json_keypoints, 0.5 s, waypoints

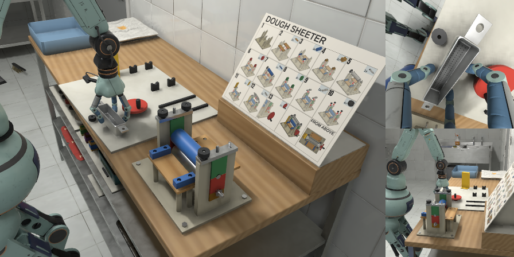R 330 -15 42, 0 0 -100, 100 4 0, 65, tips 0 -41 147, 35 20 147, -35 20 147. Base. Camera 13 -978 660, 46 69 -56, 84 -54 2
{"arm": {"points": [329.9, -15.4, 162.1, 287.7, -17.0, 42.0, 372.5, -13.4, 42.2], "thumb": [0.0, -40.8, 146.7], "index": [34.8, 20.1, 146.6], "middle": [-35.0, 20.1, 146.5]}, "base": [0.0, 0.0, 0.000]}

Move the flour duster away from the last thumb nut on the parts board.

{"arm": {"points": [330.6, -15.8, 161.5, 294.9, -17.5, 41.4, 366.5, -13.6, 41.5], "thumb": [0.0, -35.4, 146.8], "index": [31.6, 17.9, 146.8], "middle": [-25.5, 14.6, 146.8]}, "base": [0.1, -0.2, 0.000]}
